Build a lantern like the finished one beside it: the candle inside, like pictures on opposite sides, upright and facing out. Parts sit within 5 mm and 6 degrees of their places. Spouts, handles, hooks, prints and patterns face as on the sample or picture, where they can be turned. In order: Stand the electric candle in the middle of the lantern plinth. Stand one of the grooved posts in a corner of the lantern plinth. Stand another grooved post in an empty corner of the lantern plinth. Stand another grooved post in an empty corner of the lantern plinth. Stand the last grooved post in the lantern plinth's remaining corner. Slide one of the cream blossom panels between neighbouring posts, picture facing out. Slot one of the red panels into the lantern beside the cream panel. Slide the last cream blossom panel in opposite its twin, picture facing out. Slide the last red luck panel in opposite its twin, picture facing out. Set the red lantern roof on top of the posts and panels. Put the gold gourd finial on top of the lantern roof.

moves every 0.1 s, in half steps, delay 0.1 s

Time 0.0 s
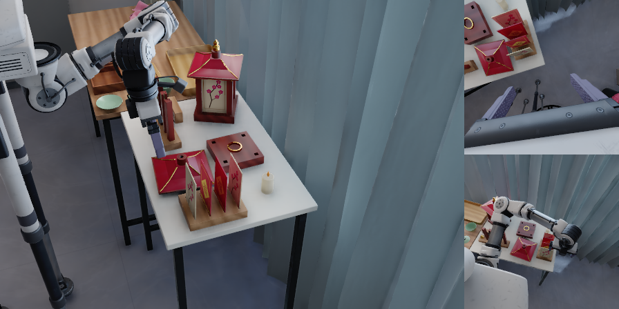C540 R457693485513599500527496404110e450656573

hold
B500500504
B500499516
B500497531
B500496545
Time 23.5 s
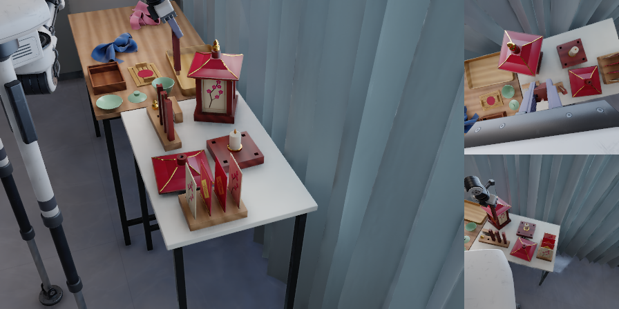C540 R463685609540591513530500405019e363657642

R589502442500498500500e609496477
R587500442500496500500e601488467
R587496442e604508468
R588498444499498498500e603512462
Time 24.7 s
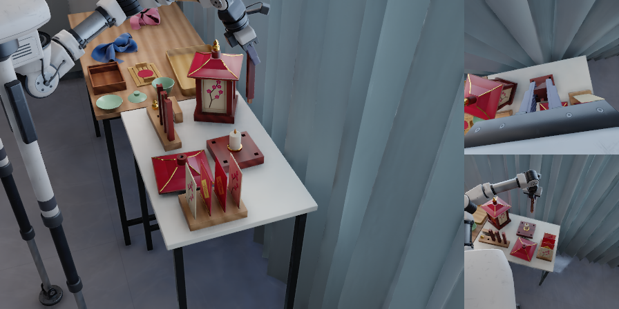C540 R520689572539591515536499407019e425658614

R515600494
R503604501
R499602503
R499588503
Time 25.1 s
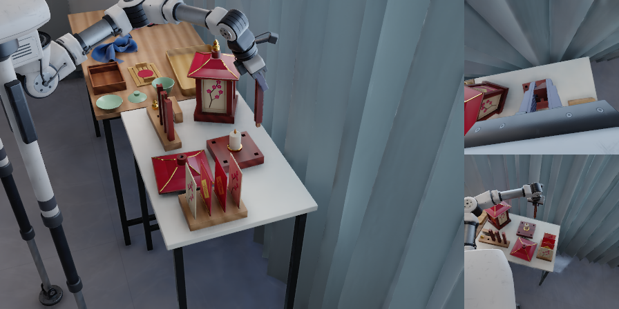C540 R525710569539591515537499407019e429667614

R500568500
R500546500
R500530500
R500514500
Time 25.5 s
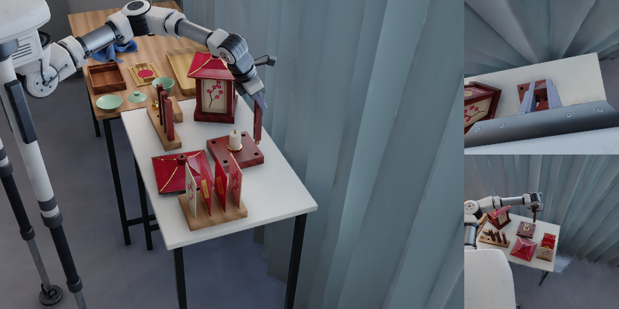C540 R525726569539591515537499407019e430674616

hold
R500500500
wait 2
R500514500503500501500
R500526500
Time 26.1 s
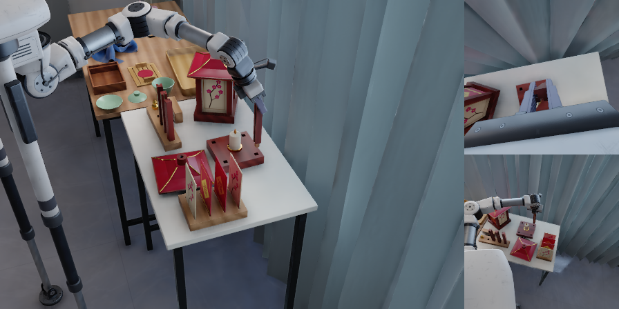C540 R525728569539591514537499407019e430675616

R502536499
R500538500
R500532500
R500528500
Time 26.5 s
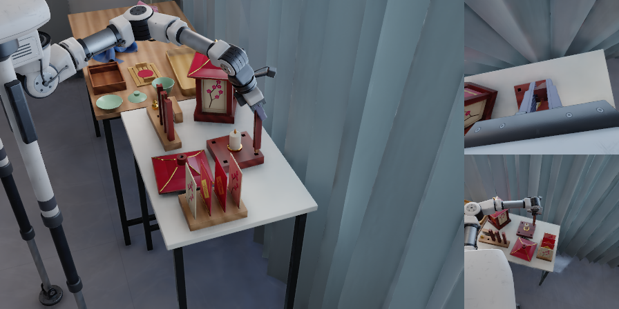C540 R525735569539591516537500407019e431678616

R500530500
R501542502
R501548504499500503500
R503548503
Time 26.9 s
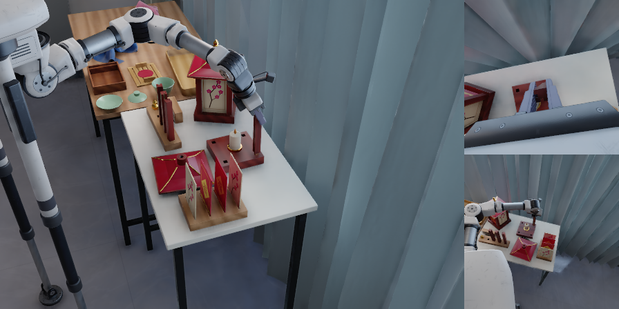C540 R524738569540590516537500407019e431680616

R503538503
hold
hold
R501520502
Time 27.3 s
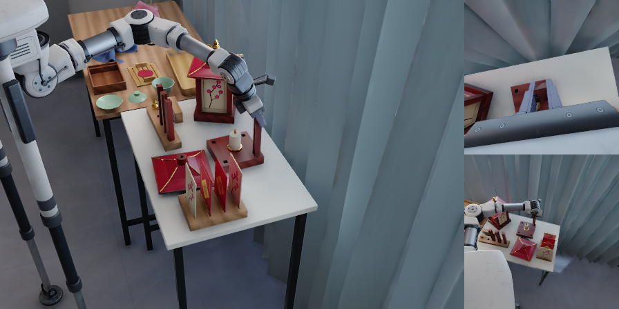C540 R525740569539591515537500407019e431681616

R498506501501500502514
R498504501
hold
hold
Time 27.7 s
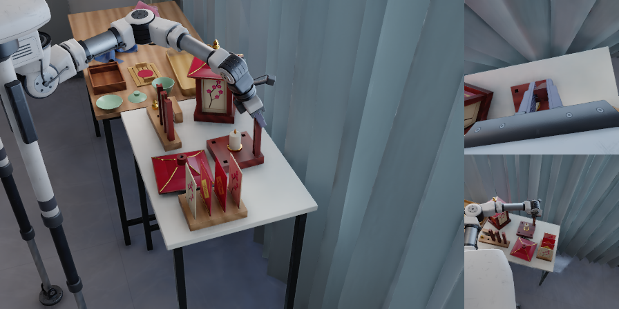C540 R525741569539591516537500407027e431681616

R500496500
R500486500
R500470500
R500448500
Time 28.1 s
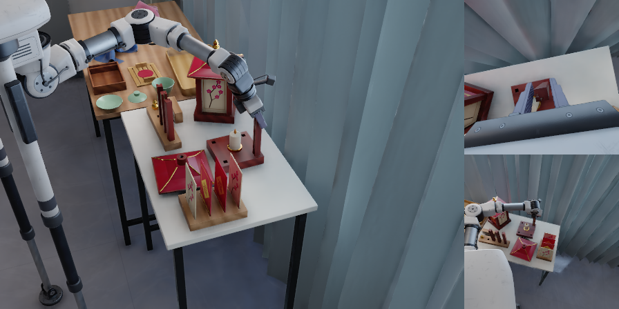C540 R524740569538591516537500407033e431680616

R494432502
R461442511498498501500
R425462523499494503500
R405478531499492503500e439486558
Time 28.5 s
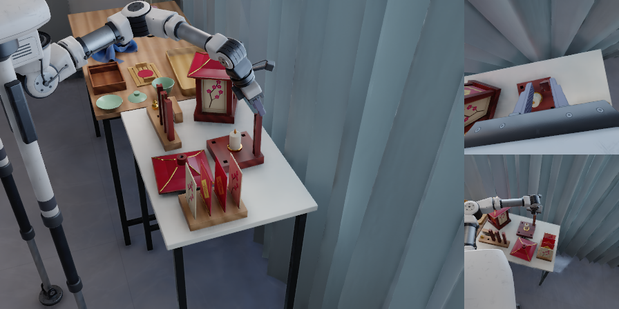C540 R521727570538591515537500407033e428674618

R398488531497492503500
R396496530498492505500
R396496530498492505500
R396496530498492505500
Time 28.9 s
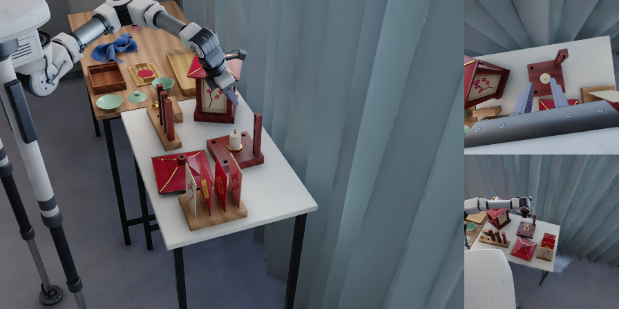C540 R500724577536592516543500410033e414671630

R396500532498492505500
R396500532500494504500
R396502530500494504500
R396504530498492505500
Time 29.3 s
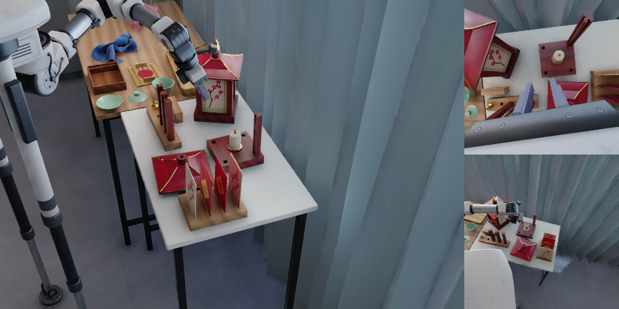C540 R477723583533593517547499412033e396669639

R400506530498492505500
R415512525498494505500
R438518518
R467524509499496503500
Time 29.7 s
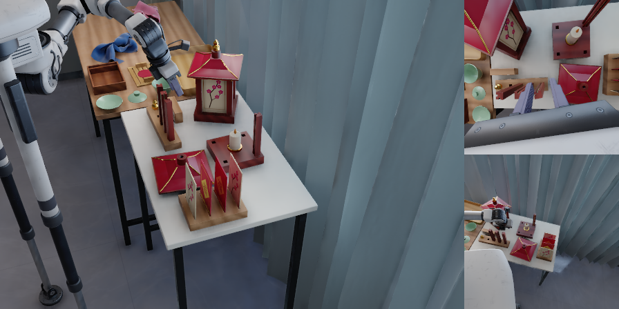C540 R458723588530594517551500414033e378670645

R488526502
R498518501
hold
hold
